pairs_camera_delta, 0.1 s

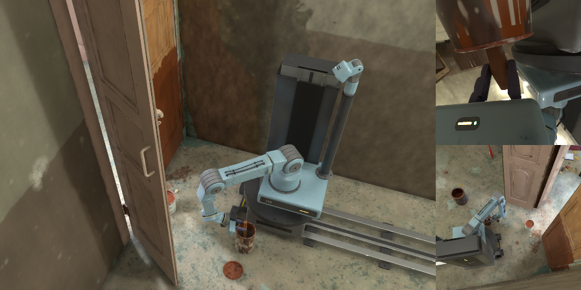R 138 419 2247, 93 29 22, 7 -73 68, 29. Base. Camera 2147, 1 -68 -74

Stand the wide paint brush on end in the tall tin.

position x=+0 y=+3 z=+4 rotation rx=+0.0 ry=-0.1 rz=+0.0 grip=-29 | base forward=+0 left=+0 turn_left=+0.0
